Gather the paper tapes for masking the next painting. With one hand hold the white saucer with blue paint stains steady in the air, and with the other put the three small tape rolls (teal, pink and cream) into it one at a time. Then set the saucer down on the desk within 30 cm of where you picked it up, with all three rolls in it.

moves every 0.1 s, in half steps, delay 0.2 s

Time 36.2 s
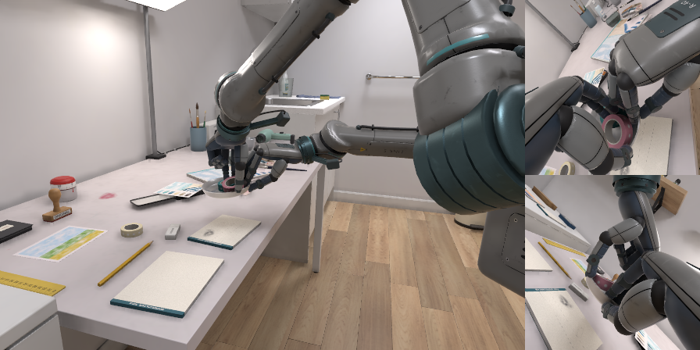C515 R497555444442581494420442484000t515542620i521557621m504554623r488558619l472554607e626530427 L489552441500600505530505405049t516483622i524420623m506420623r492471564l482469557e545454370

L498484498
L496466498
L484454496t500501500r500500502l500500502
L470454492t499501500r499499505l501501506e498494488
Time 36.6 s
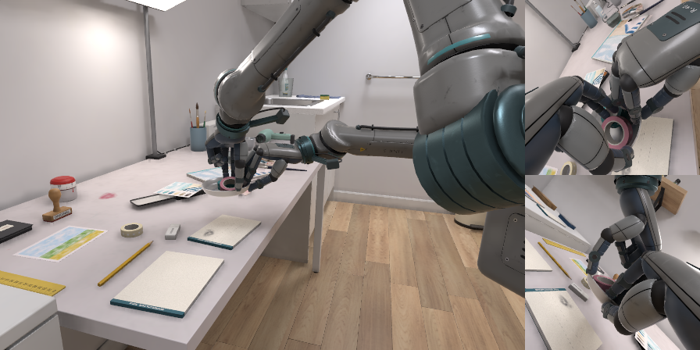C515 R497555444442581494420441484000t515542620i521557621m504554623r488558619l472554607e626530427 L489549441500600505530505405050t517485622i524420623m506420623r492471564l482469557e545453369

L440470487i500499500r499498506l500500510
L412488483500498500500t499506500i500494500m500494500r499499506l500500505
L398508482500496500500t499506500i500493500l500499503
L398522486498492500500r500499503l500499502e428530517
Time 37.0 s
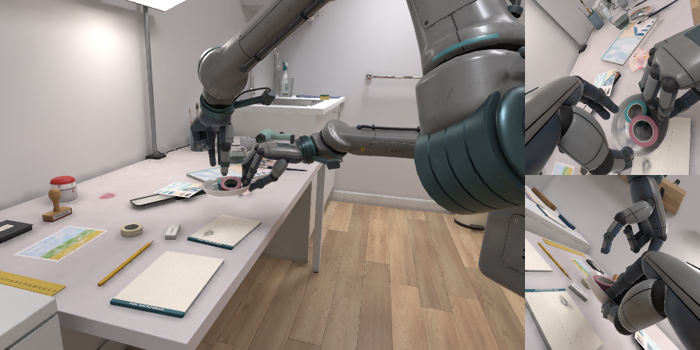C515 R498555444441581494421441484000t515542620i521557621m504554623r488558619l472554607e626530427 L479541439499600505530505405051t516486622i524420623m506420623r492469571l482470563e545453368

Rt501521490m500492496r500498499 L404538490496488500500r500499503e434540525
L408554493494484500500l500499502e439552531
L414564497494484500500r500500504l500499505e441560531
L418568499496486500500
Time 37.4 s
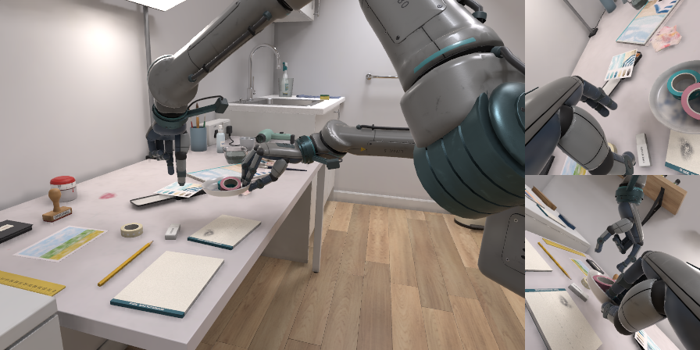C515 R498555444441581494421441484000t515542620i521557621m504554623r488558619l472554607e626530427 L455549436500600502538502408062t515491622i524414623m506414623r492468575l482468566e527462374

L426566499498490502500
L432560497
L448544499500498502500
L466530499
